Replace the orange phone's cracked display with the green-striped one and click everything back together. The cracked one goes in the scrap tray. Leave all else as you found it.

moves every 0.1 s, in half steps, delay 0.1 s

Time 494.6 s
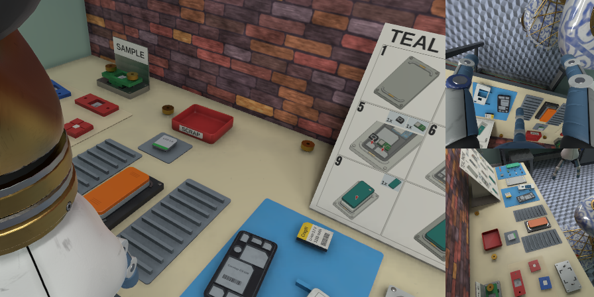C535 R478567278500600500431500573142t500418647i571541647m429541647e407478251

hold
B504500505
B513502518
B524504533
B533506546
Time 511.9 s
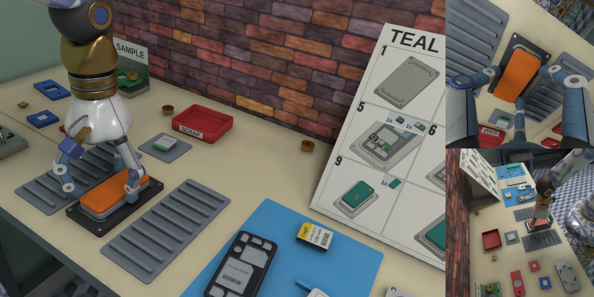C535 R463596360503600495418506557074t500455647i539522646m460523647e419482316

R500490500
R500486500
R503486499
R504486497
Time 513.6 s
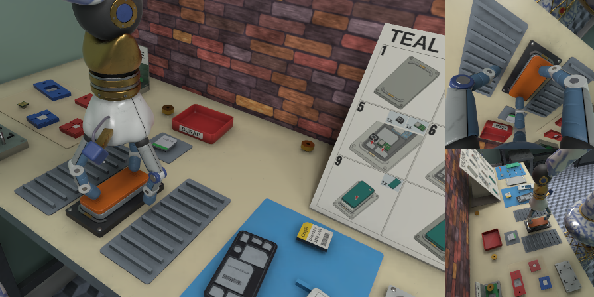C535 R470592356500600500417500556074t500455647i539522646m460523647e423481312

R500510500
R500510500
R500510500
R501512498i501501501
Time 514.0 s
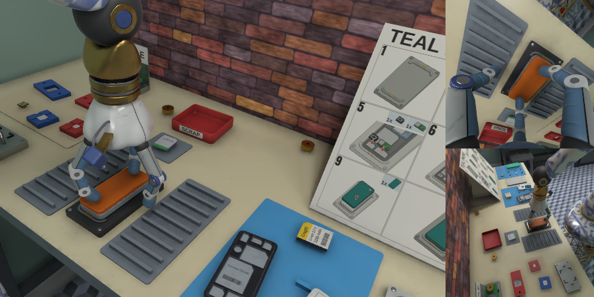C535 R470594356500600500417500556074t500455647i539522646m460523646e423481313

R501514498
R501516498m500500501
R500518500
R498520499498502499500
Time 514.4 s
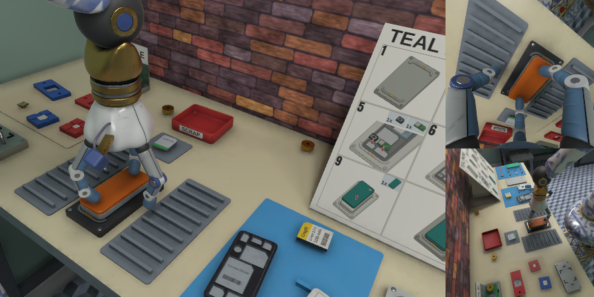C535 R470594356499600501417499556075t500455647i539522646m461523646e423481314

R498522499
Ri501502502
hold
Rm501500502
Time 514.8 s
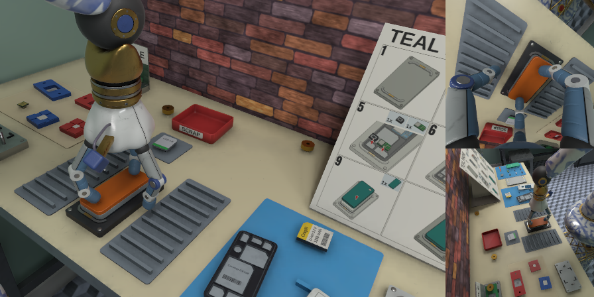C535 R470594356498600502417498556074t500455647i539521645m460523646e423481314

Ri501503503
R500520500
R501510498
R501500498i502504503m500500503
R500490500
R498480499
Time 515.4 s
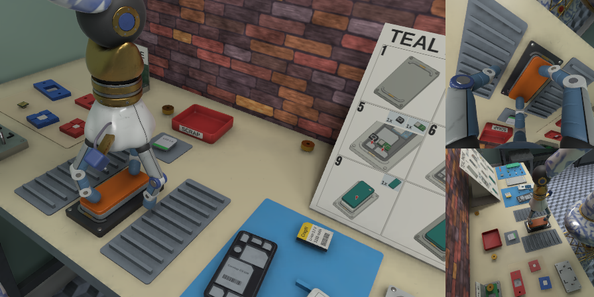C535 R470593356499600501417499556075t500455647i539524648m461523648e423481313

R500484500i500499499m500500499
R500494500i499498498m500500498
Rm500500498
hold
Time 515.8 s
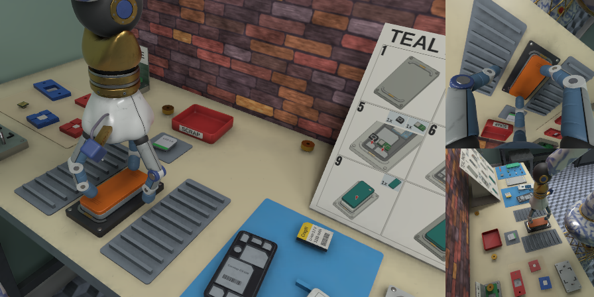C535 R470591356499600500417500556075t500455647i540524648m461523648e423480311

R499500502
R488500509
R474500518
R468502521
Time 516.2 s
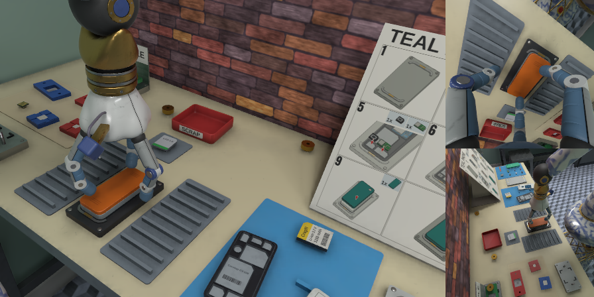C535 R468591357500600500417500556075t500455647i540523647m461523647e422480311

R471502518
R483500511
hold
R500500500
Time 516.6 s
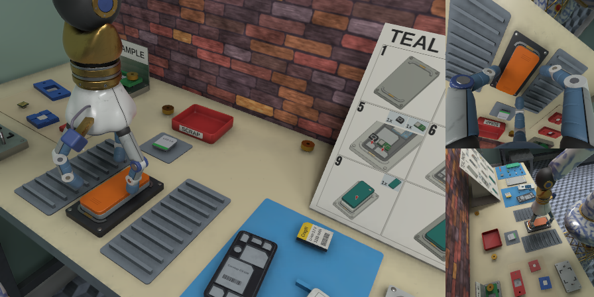C535 R464591360500600500417500556075t500455647i540523647m461523647e421480311

hold
R500502500
R500512500
R500522500
R501524498
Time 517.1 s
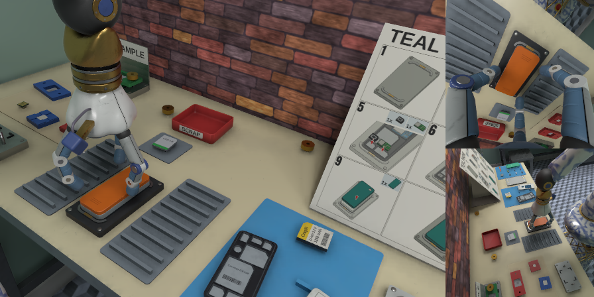C535 R464593360500600500417500556075t500455647i540523647m461523647e421480312

R501520498
R500518500
R500516500
R500510500
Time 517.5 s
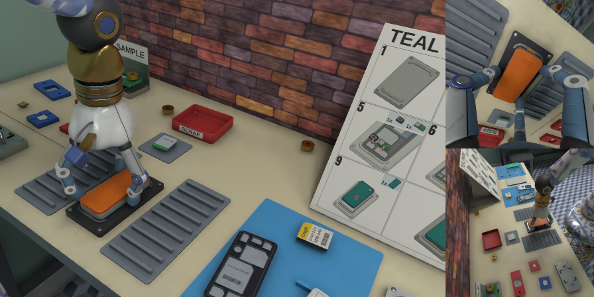C535 R464597360500600500417500556075t500455647i540523647m461523647e422482316

hold
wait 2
Rt500506500i495497500m505497500
Rt500512500i490494500m510494500
Rt500502500i498499500m502499500
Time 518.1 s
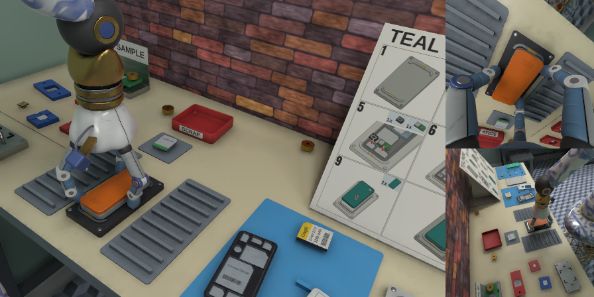C535 R464598360500600500417500556073t500456647i539523647m461522647e422482316

Rt500505499i494496499m507496499
Rt500510497i489493497m511492497
Rt500515495i483489494m517489494
Rt500514496i487490495m513490495
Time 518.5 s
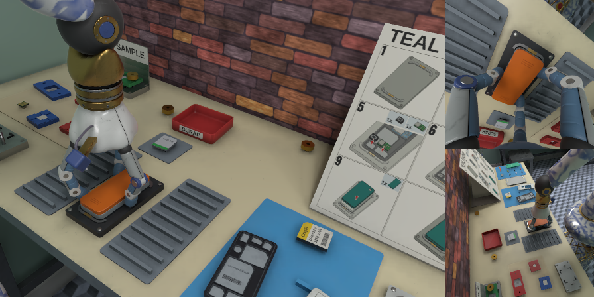C535 R464598360500600500417500556059t500461647i531520646m469520646e422482316

Rt500517495i489489496m511489496
Ri493489497m507488497
Rt500516496i494488497
Rm505487497
hold
Rt500517496i495486497m505486497
R502496501
hold
R503494499
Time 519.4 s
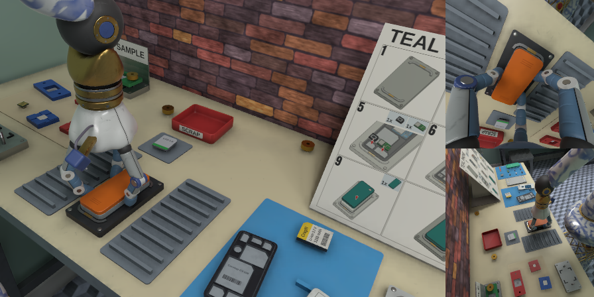C535 R464598360500600500417500556051t500461647i525518645m475518645e422482316

R501492498t500518495i495486496m504485496
hold
hold
Ri497487497m503486497
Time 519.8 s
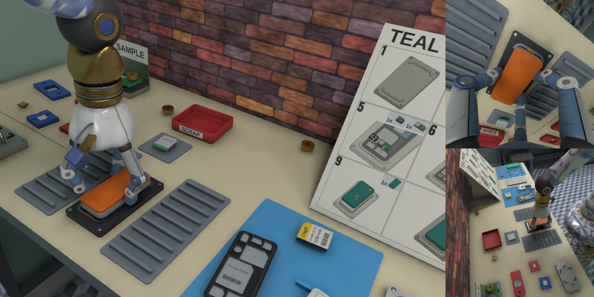C535 R464597360500600500417500556050t500460647i525517645m475517645e422482316

hold
R500498500t500518495i490492496m510492496
R499486502t500516496i493494497m508494497
R500472504t500515497i495494498m506494498
R494474515500502500500t500513497i498494499m503493498
R489484528500506500500t500512497i499494499m501493499
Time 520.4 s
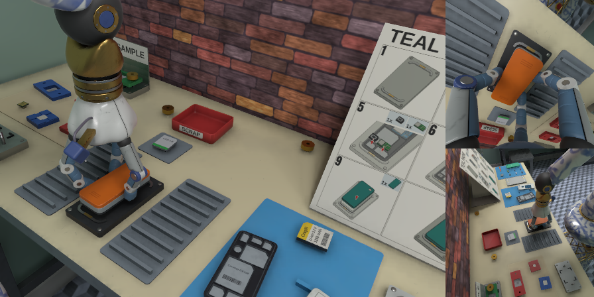C535 R464594361500600500417500556049t500461647i523518644m477518645e421481314

R481494547498510499500t500511498i499494499e484510528
R475498562498514499500i500494499m500493499e481514542
R467500580499516497500e481520551
R466500586501518498500e479524555
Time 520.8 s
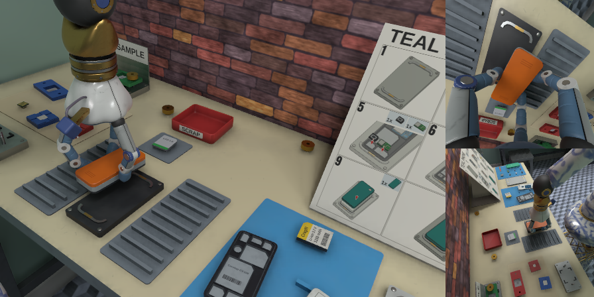C535 R460592370500600499422501562050t500461647i523518645m476518645e419483319

R466500582501518498500i500495499m501495499
R472500567500514500500
R480506548500510500500t500510498
R486512533501508498500
